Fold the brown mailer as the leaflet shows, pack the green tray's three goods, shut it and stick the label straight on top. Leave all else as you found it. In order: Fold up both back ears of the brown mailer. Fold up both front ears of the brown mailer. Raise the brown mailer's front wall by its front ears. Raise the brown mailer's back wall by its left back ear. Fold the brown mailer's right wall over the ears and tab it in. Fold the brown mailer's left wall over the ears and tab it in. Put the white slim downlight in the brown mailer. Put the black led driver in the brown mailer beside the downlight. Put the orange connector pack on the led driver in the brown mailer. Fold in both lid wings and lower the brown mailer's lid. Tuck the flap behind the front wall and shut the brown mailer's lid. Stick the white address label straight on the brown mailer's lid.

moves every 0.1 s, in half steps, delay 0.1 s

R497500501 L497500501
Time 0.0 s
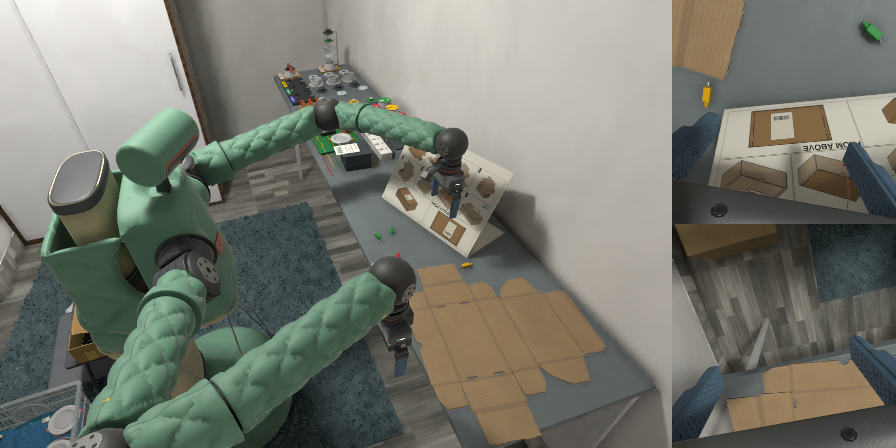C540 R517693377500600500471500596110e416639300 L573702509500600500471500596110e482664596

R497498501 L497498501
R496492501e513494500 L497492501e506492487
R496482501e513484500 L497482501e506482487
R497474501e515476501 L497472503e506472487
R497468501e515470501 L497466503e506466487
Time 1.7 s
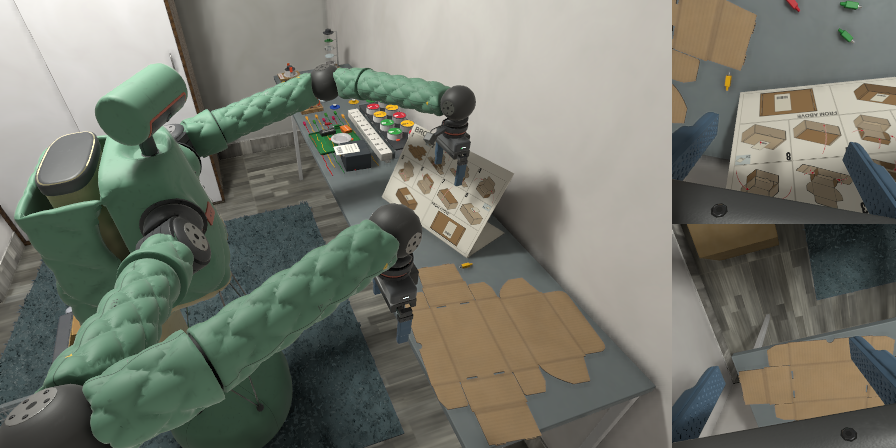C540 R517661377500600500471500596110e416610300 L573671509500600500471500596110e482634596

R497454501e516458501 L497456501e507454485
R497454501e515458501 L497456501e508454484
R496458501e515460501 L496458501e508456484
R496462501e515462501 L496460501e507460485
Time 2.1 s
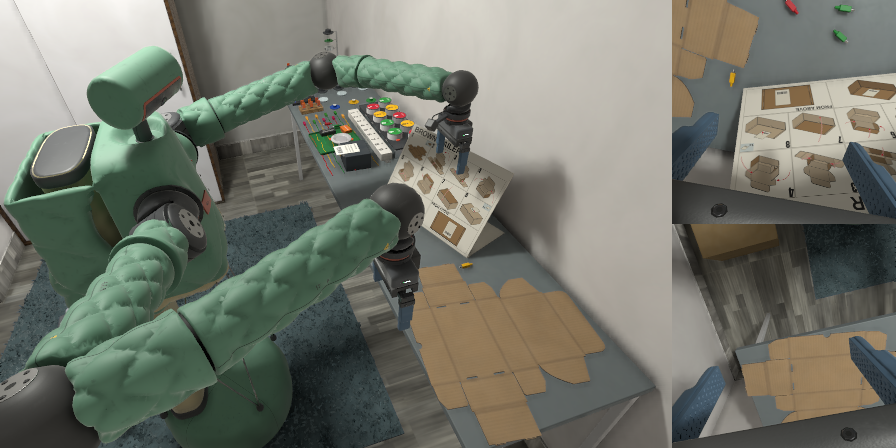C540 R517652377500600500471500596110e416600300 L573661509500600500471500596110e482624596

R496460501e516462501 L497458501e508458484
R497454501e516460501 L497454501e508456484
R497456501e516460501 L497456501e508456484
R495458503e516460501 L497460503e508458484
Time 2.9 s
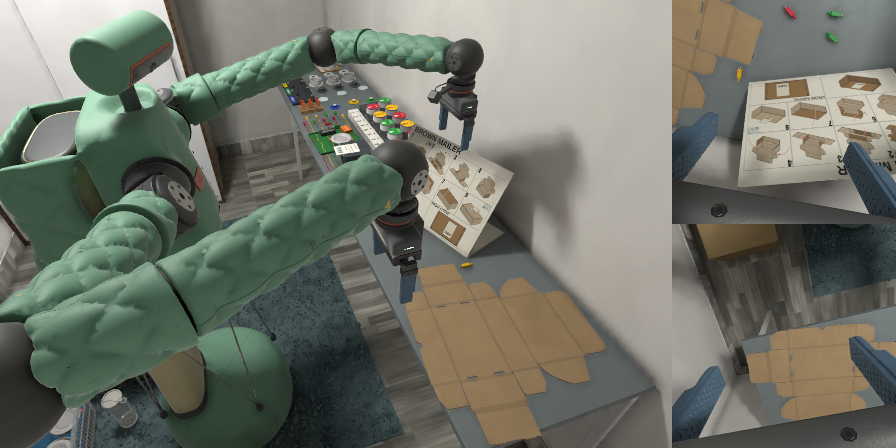C540 R517633377500600500471500596110e416581300 L573642509500600500471500596110e482606597

R497464501e516462501 L497464503e507460485
R496472501e517468499 L497472503e507466485
R496482501e517480499 L497482501e508478484
R497490501
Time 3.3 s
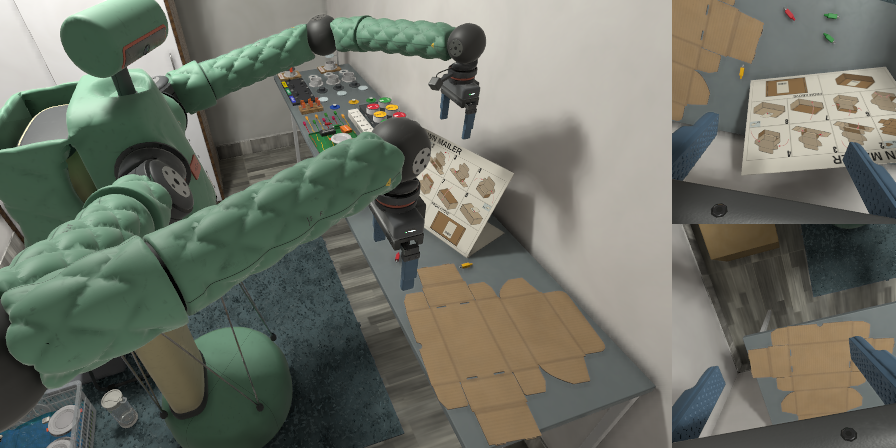C540 R517625377500600500471500596110e416572300 L573635509500600500471500596110e482597597

R497498501 L497498501
hold
hold
hold
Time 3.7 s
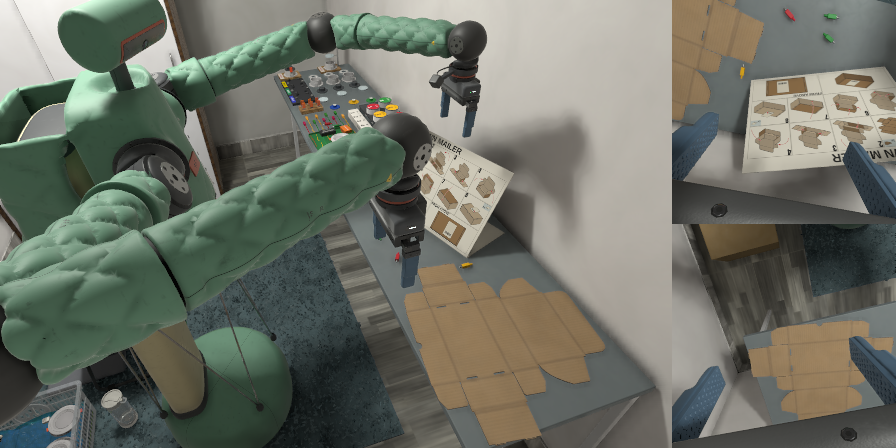C540 R517624377500600500471500596110e416571300 L573634509500600500471500596110e482596597

hold
B503495495
B508487487
B514479480
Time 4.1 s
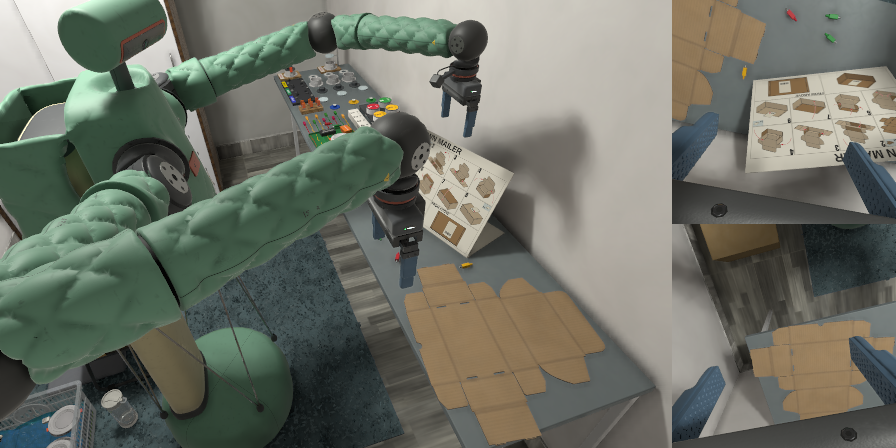C540 R517623375500600500472500596110e416571299 L574633506500600500472500596110e483596596

B518472473
B522466466
B525462462
B527458459
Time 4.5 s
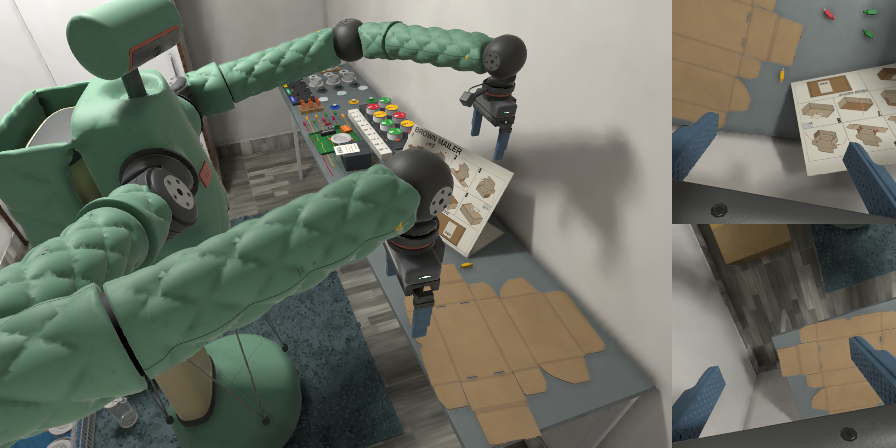C540 R520625350500600500481500598110e412571286 L588634476499600500481500598110e503596575

B527456458
B526458459
B525460461
B521465466
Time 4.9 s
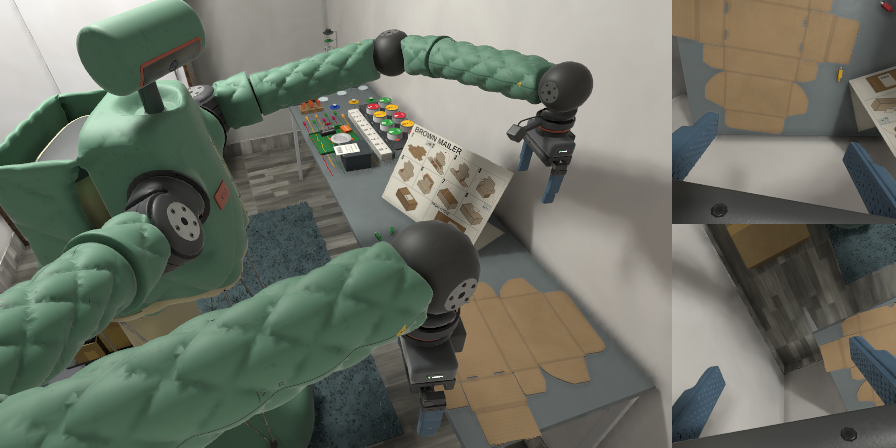C540 R518624317500600500493500600110e403571267 L602634433500600500493500600110e530596543

B519469470
B514478478
B510486485
hold
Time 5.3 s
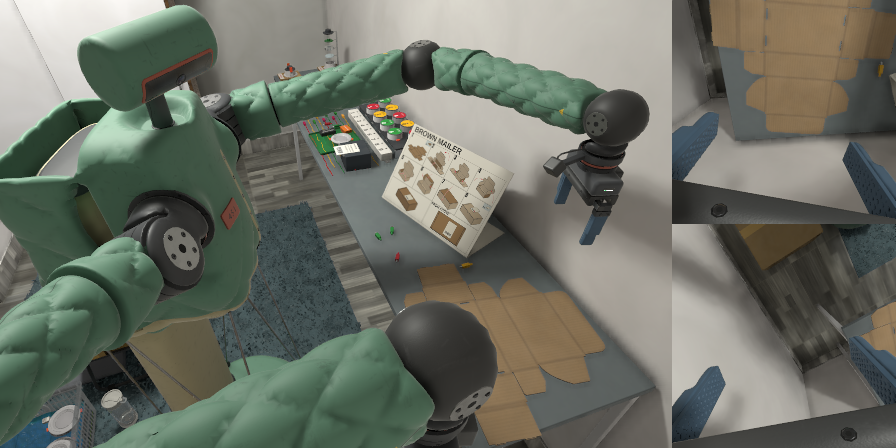C540 R515624296500600501501499600110e396570254 L608634405500600500501500600110e546595519

hold
hold
hold
hold
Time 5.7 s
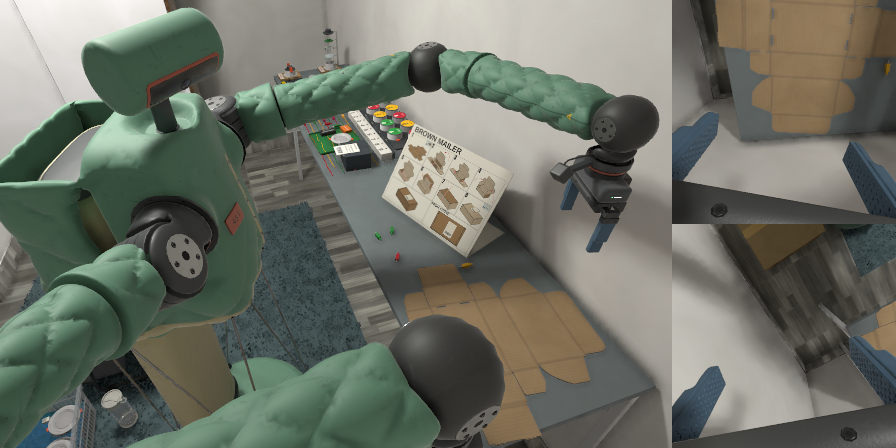C540 R515624294500600500502500600110e394570252 L608634403500600500502500600110e548595517

hold
hold
hold
hold
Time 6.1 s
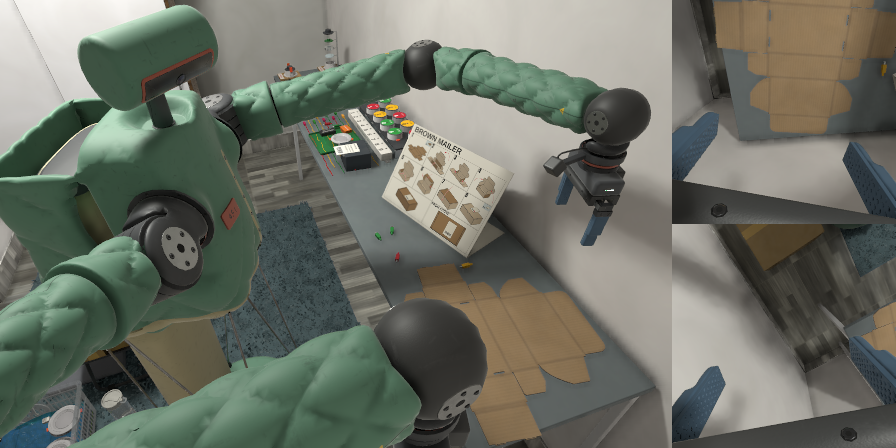C540 R514623296500600500502500600110e394570253 L607633405500600500502500600110e548595517

hold
R494504500501496498460 L494504504496498501460 B500500500
R491504503502492494460 L489508513491498503460
R492508506507484492460 L487518525482494509460
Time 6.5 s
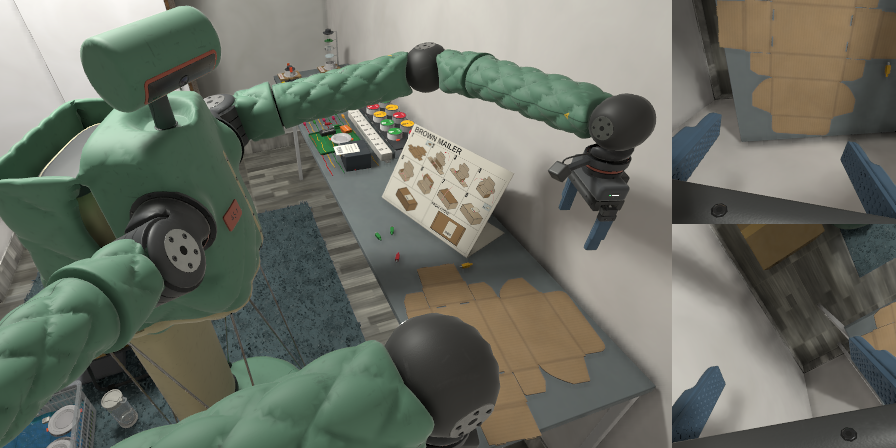C540 R515625294500600501500499600099e394571253 L608634404499600498501502600095e548596517

R494514504510476489461 L486528529477492513466
R496526501515468486500 L485540533468490519500
R496534499518462485500 L480548535462486525500
R496540501519458481500 L478550539459482528500
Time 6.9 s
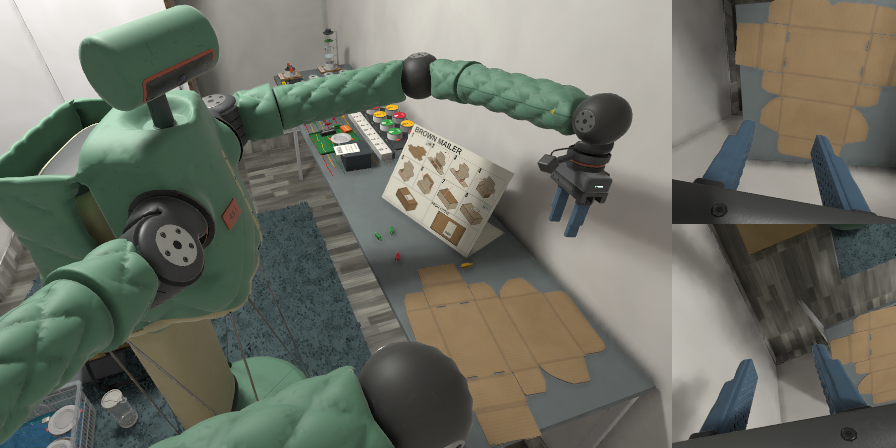C540 R514629295508599512480490597049e389576252 L605641410488597478493521597050e547606529

R496542505518456479500 L477546539459482528500
R494546511518456477500 L472546539457480528500
R493548515518456477500 L473542537458480526500
R494550519517456476500 L474540533459478526500
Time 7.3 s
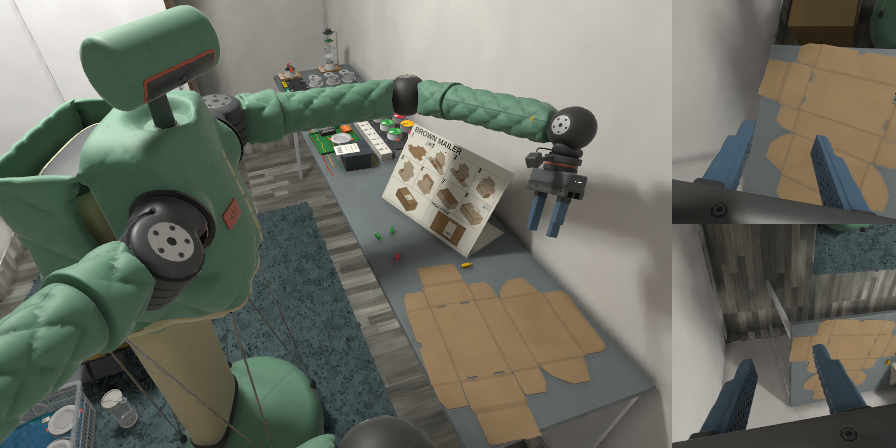C540 R514639296517594530448483584049e381582252 L600651418475581447473546584050e542628547

R496554524517456476500 L475538530459476526500
R502558530514456477500 L477538526462474525500e458584549
R507560536514456477500 L480538523464472526500
R511560544512456477500 L481534519464470526500
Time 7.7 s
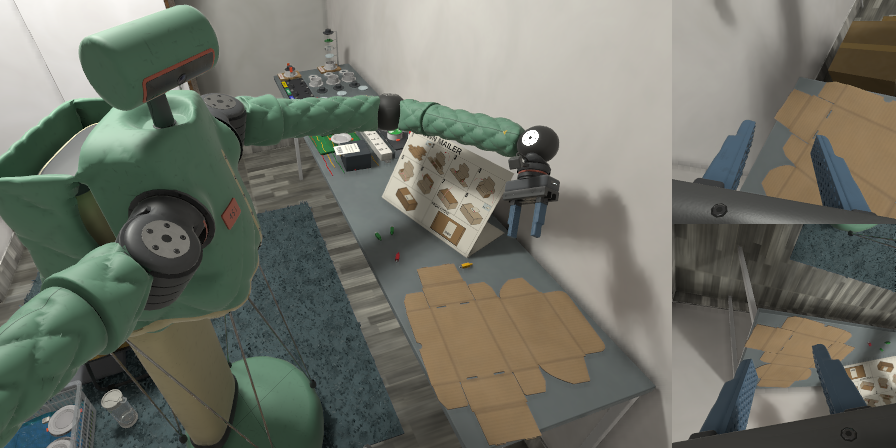C540 R514650302520586547421487559049e378589250 L595659424474558422449560561050e532648563

R517564550511454479500 L479536518464468526500
R524562554511452480500 L480534516466468525500
R532566561508452482500 L480534514468466525500
R538568568508450484500 L482536515470464528500
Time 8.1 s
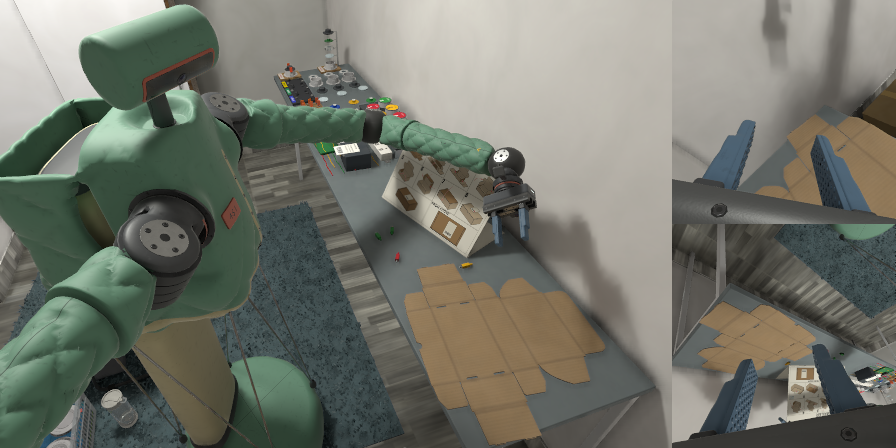C540 R519664312514578560404496528049e388599246 L591666427487532406426560531050e519666574

R544568570508450484500 L484534516471464528500
R548566571507452485500 L485536514474464527500e450548523
R550564572504452487500 L484536516474462527500e453542522
R553566575504452489500 L484540518475462530500
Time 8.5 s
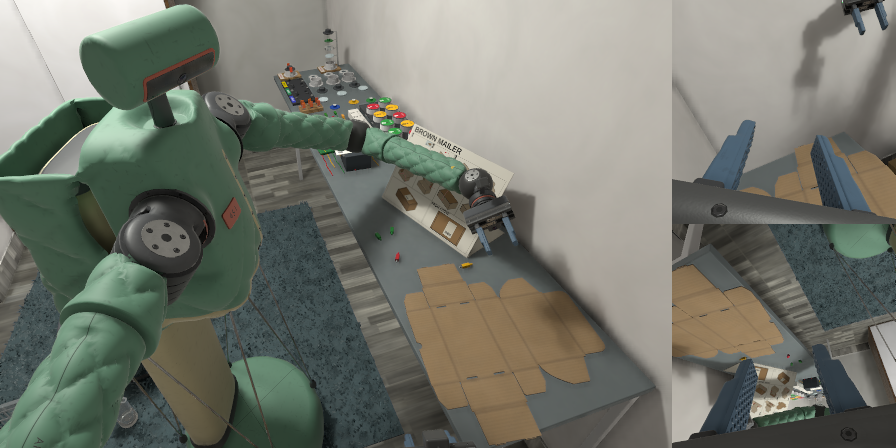C540 R529678327499574567401507491049e410614242 L588673430509512401411545497050e505679582

R557564576504454489500 L485542520477462530500
R561560577504454489500 L485544520479462531500
R561560575501454490500 L483548520479462531500
R560556573499456491500e639586551 L485546518481464532500
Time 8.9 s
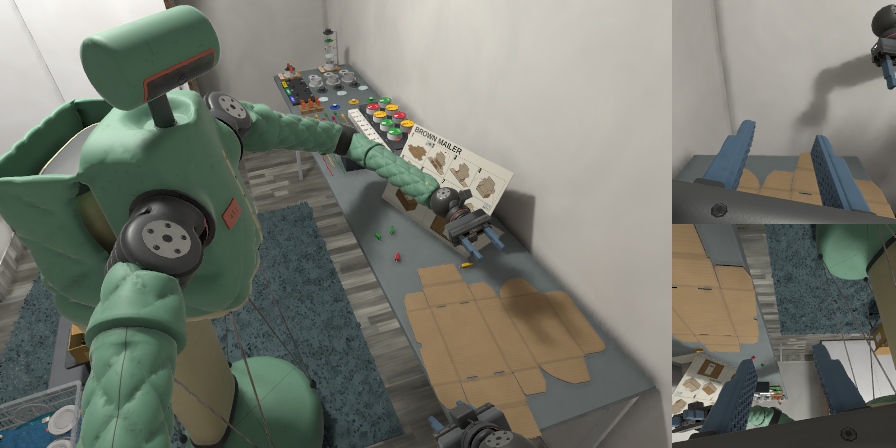C540 R542692343481573566411516457049e439635245 L585683433536501407409521465050e494685588

R559552575499456491500e636574559 L485544518483464532500
R561550575497454491500e637568569 L487540519484464535500
R562548574496450488500e638564580 L489542521487464538500
R558540566493450489500e627546581 L494536519491468539500
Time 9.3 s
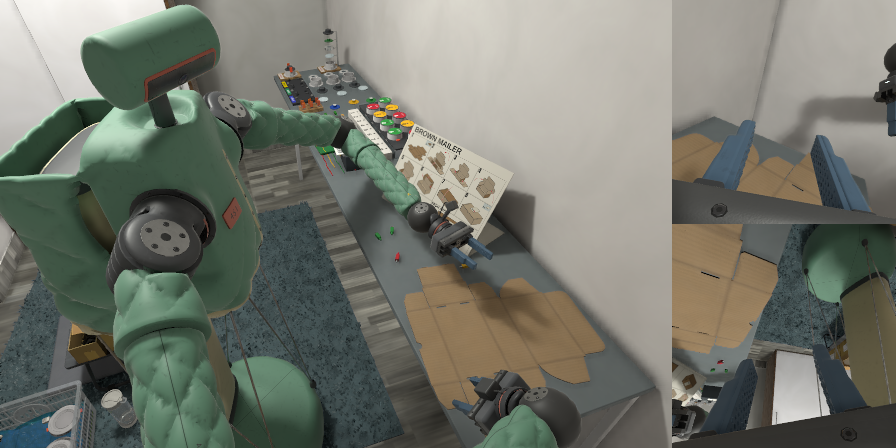C540 R556704359464575555433520429049e467652257 L583692437560502420420492441050e492681593

R553534556491452489500 L496536513494470542500
R550528544489452488500 L494532511500472544500
R545526534489450490500 L495530509506476546500
R542522525487450494500 L495530509509480547500
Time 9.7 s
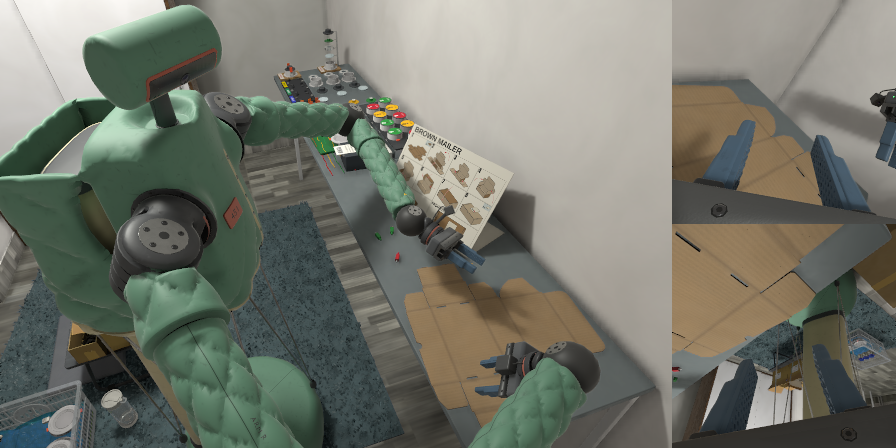C540 R568711370453581534466519408049e490660273 L582700440572522434442468425050e499669594

R540522520485450495500e588496578 L492530510513482549500
R540524520484452499500e588470576 L487530513518486548500
R544530521485456501500e593450580 L485530514519488549500
R563544519489470503500e587460586 L484528518521488549500
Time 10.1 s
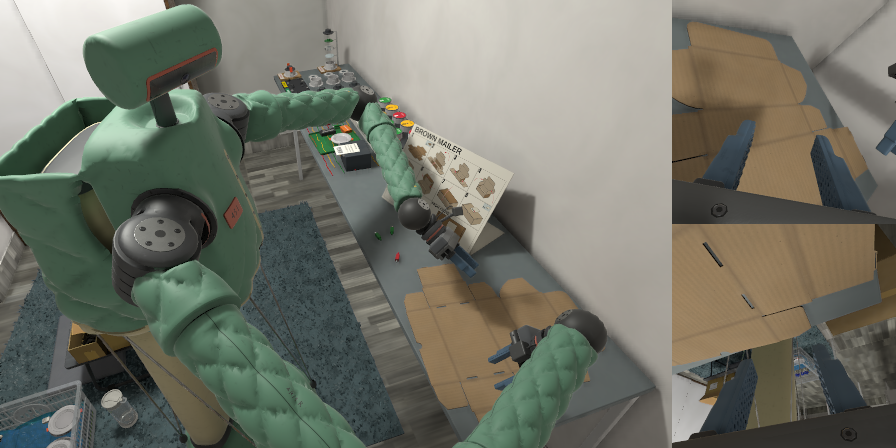C540 R578716374446584507502509400049e508658288 L581706442567552447465459416050e510653591

R583556517496486501500e574492593 L483526520523488550500
R585556516e562514592 L480522521521490549500
R578554513 L478520520521490549500
R561544512 L479516518519492549500
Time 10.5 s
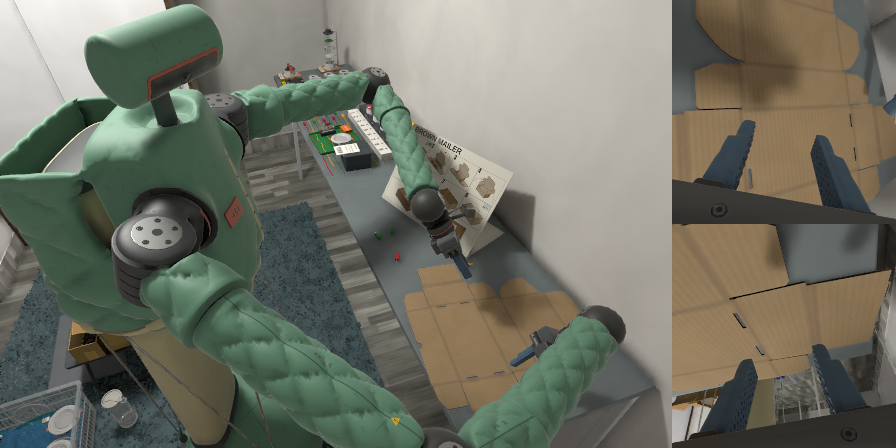C540 R595727378444583499512507401049e522655305 L578711446546580462486464408050e519635585

R547536510 L480512516519492551500
R531522508 L478510516516492552500
R517514506 L477506513514494553500
R505506504499500497500 L477506511512494553500
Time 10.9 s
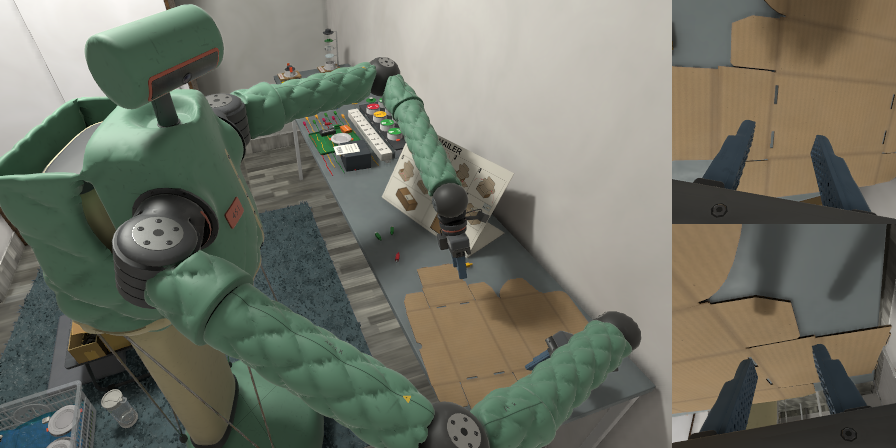C540 R605734379445583499511507401049e528658316 L574714449515596476503475403050e525625578

L480506510510494552500
L480508510509496554500
L478510514507498553500
L482512517505498554500e522534461
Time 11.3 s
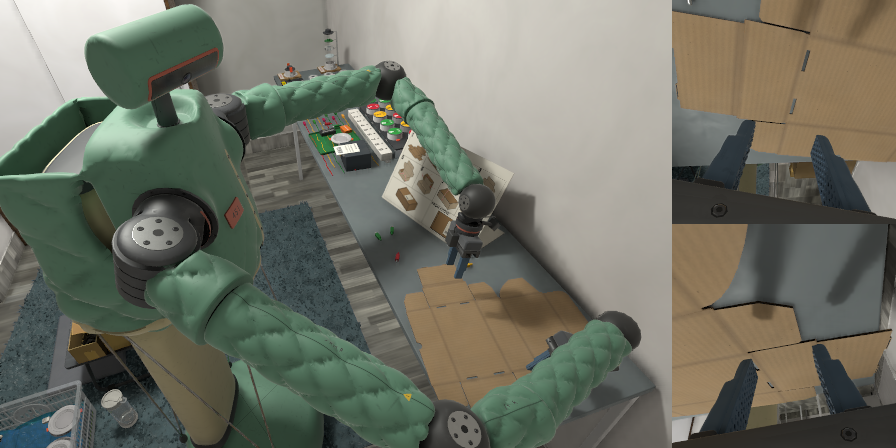C540 R605734380445584499512506401049e528658317 L570715452477596483514486402050e530626572

R499500502 L493516521504498552500e523536457
L531538521502498537500e526542448
L570556519501500517500e529546438
L583560517500500506500e527540437
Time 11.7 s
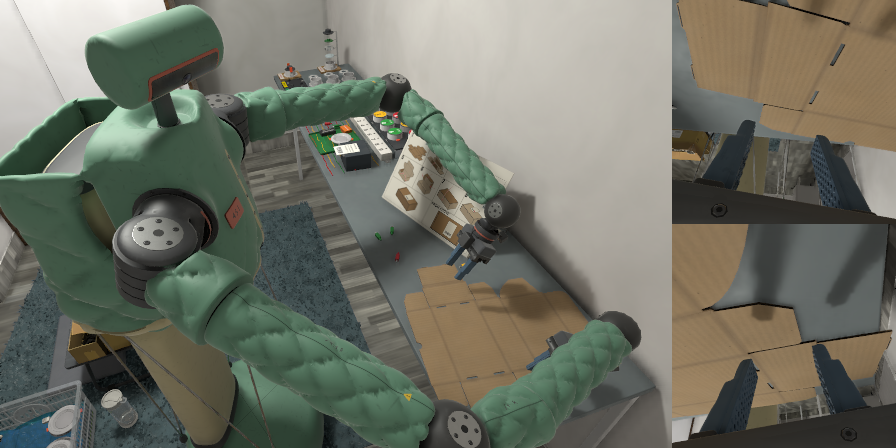C540 R605734380445584499511506401049e529658317 L573721456449584485519494402050e533633565

L579554516
L563544513
L549534510
L533524509
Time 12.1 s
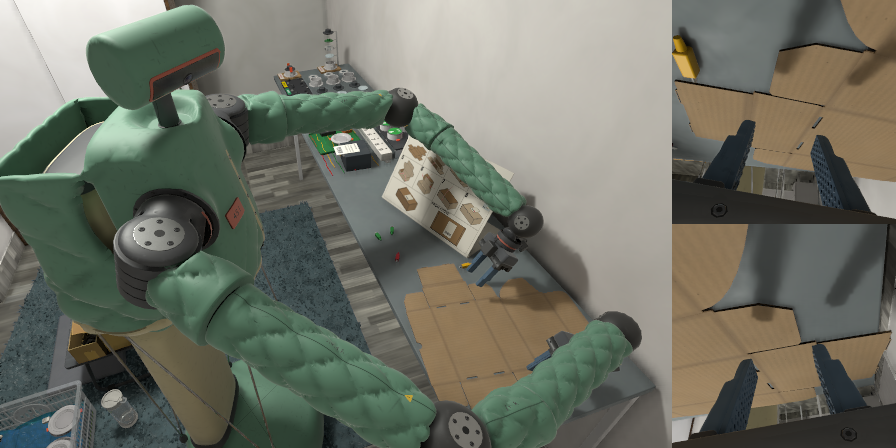C540 R605734379445584499511506401049e528658316 L589731458446583485519494402050e537641556

L519516506
L507508504
L501504503
hold
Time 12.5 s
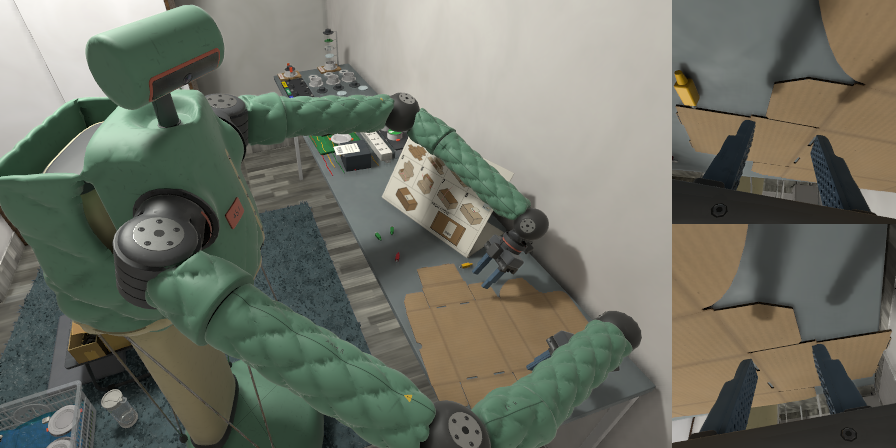C540 R605734380445584499511506401049e528658316 L593734459447583485519494402050e538643553

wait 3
R497500503 L497500503
L496500505
R497500503 Le509498480
hold
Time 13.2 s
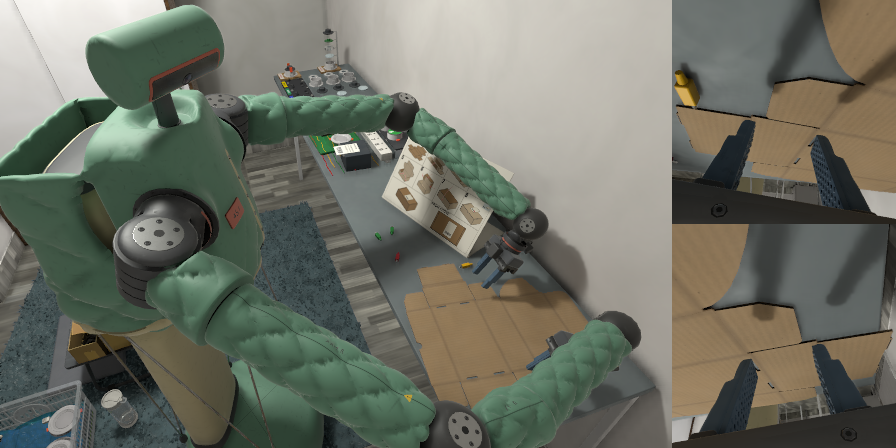C540 R605734380445584499511506401049e528658316 L593734459447584485519494402050e538643553

hold
L497502501
R497504501 L497506501
R496510501496498499500 L497512501
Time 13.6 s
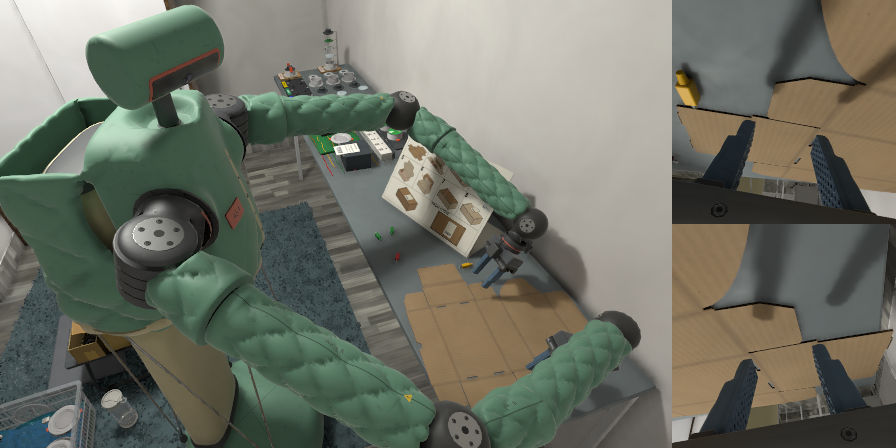C540 R605734380445584499511506401049e528658316 L593734459447584485519494402050e538642553

R496520501492496499500 L497522501
R496530499490494499500 L498532499
R496534499490492499500e518506542 L498534499
R497526501492494499500 L498526499
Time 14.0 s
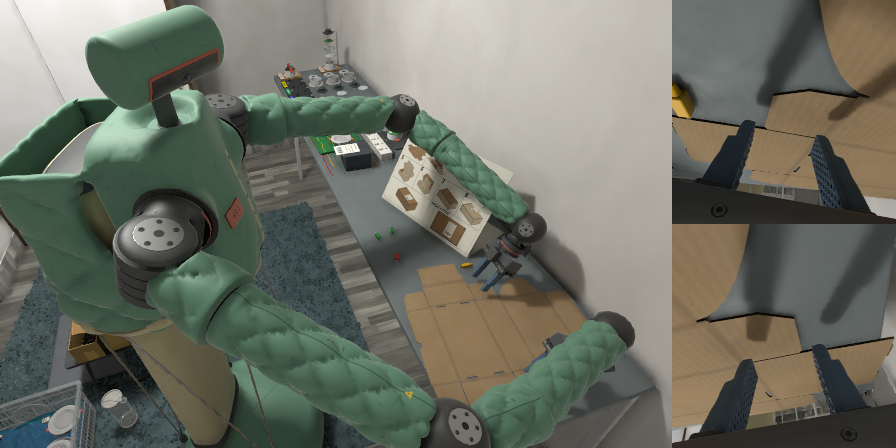C540 R605738379446584493514501401049e529660318 L593738459447584485519494402050e538645552

R497512501 L498514499
hold
R497510501498500499500
L497508501
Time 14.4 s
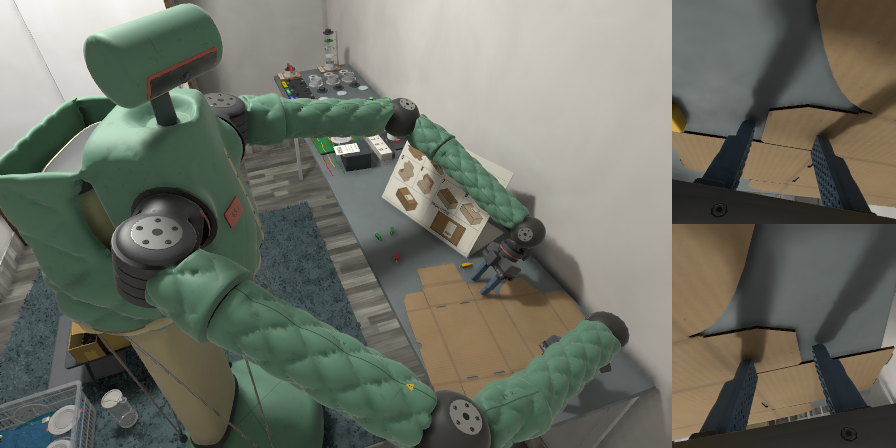C540 R605741379446584489517498401049e530659321 L593741459447584485519495402050e538647550

hold
R497512501 L498508499
R497514501 L497508497
L499508491
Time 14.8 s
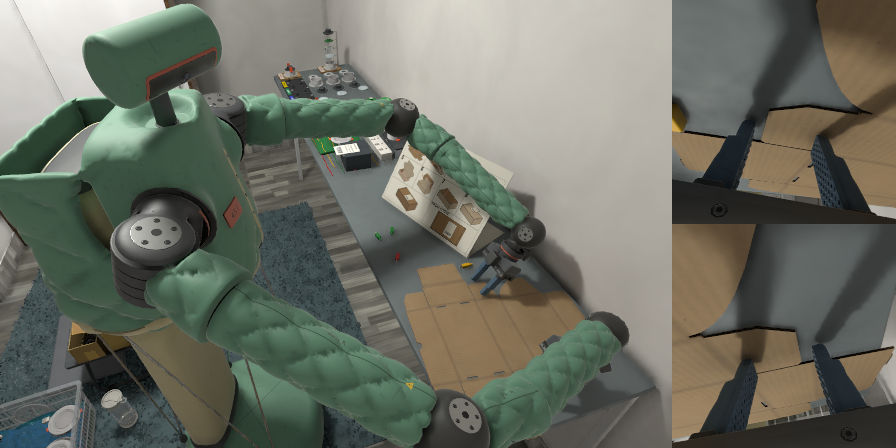C540 R605741379446583489517498401049e530659321 L593741459447584485519495402050e538647550

L499506485
L500500481
L500490487498498499500
L501474490492494497500e502492501
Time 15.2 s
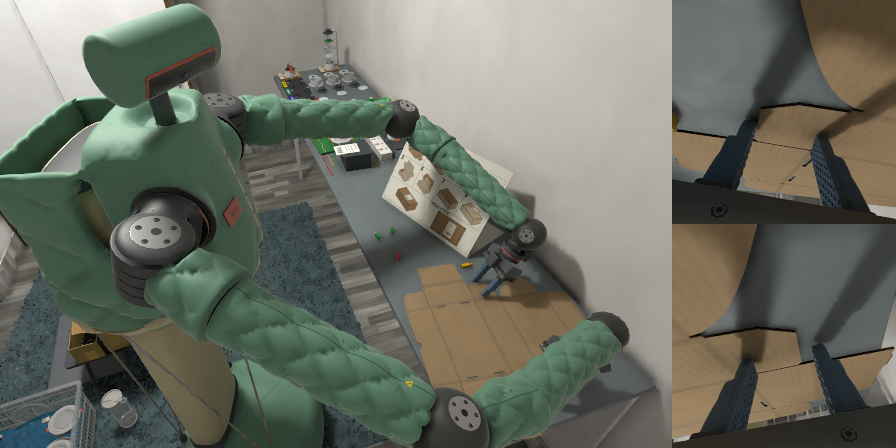C540 R605741379445583489517499402049e530660322 L593741457447584485519495402051e539647548

L503460486482490496500e497492514
R497514503 L504454476476486496500
L506456464472484495500
L508468452476488496500
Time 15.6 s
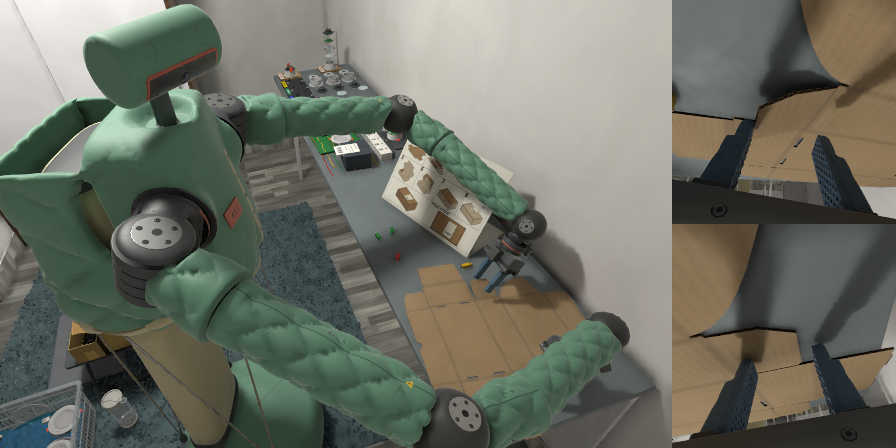C540 R605741379445583489518499402049e531660321 L594734455449583475525486404053e537645554

L507486441
L508506431494498498500e524510443
L508524425
L506548430495500496500
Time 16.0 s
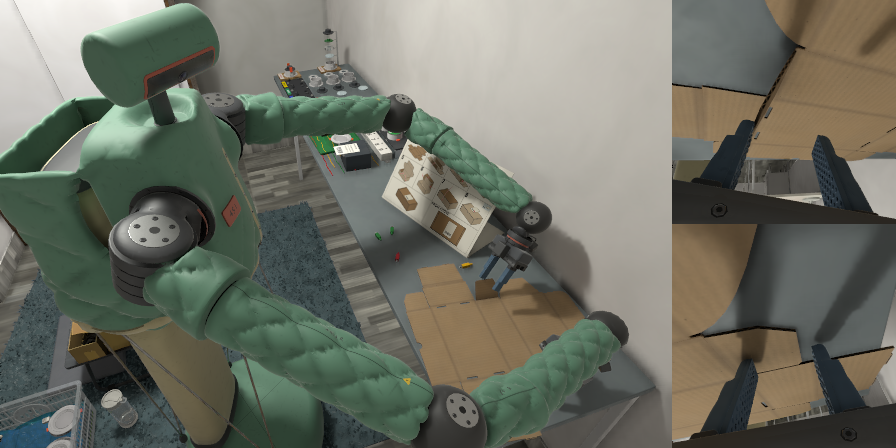C540 R605741379446584489517498402049e531660322 L596725446451580467530480407052e539644551

L505570447
R496514501 L505542461
L500532481497500495500
R495512503499506496500 L497528491e506514470
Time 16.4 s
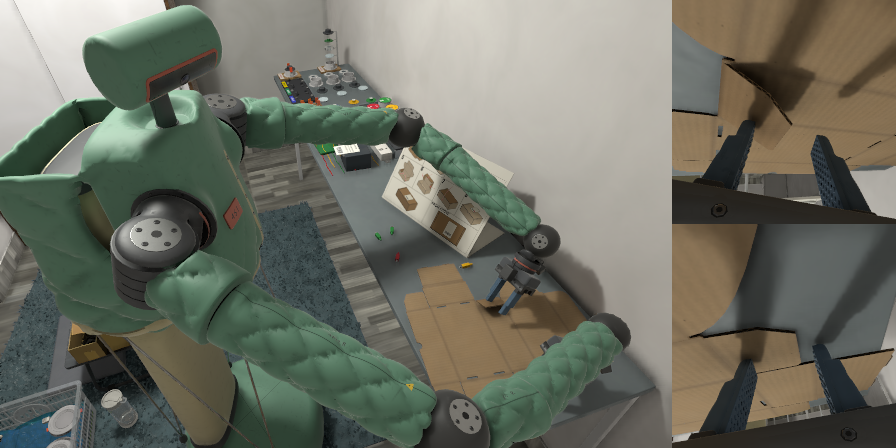C540 R605741379445583490518500402050e531660321 L598735434451580466529479407050e541651540

R498510506509512497500 L497522497501502498500e506510470
R498508512511512497500 L496516499e504512474
R496506518 Le503512478
R495502521503502499500
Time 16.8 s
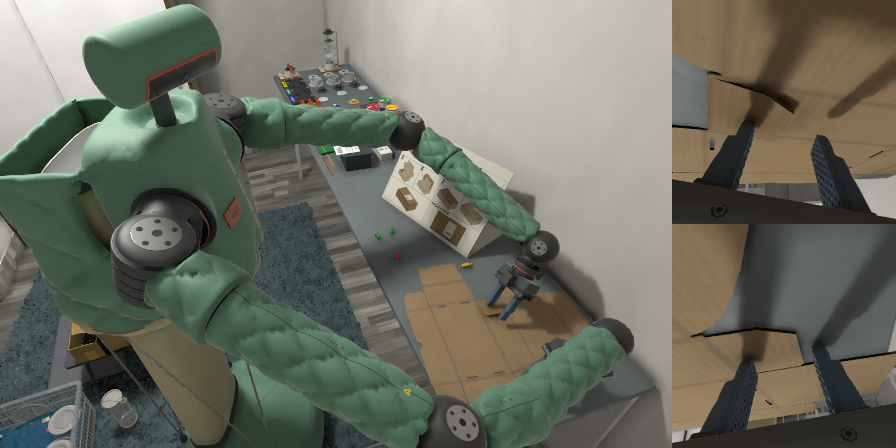C540 R605741380445583498512505401049e529661320 L598738432452581467528479406050e542652538

R496494520503502499500
R496480513506504500500
R497464516512508502500
R496456524520514503500
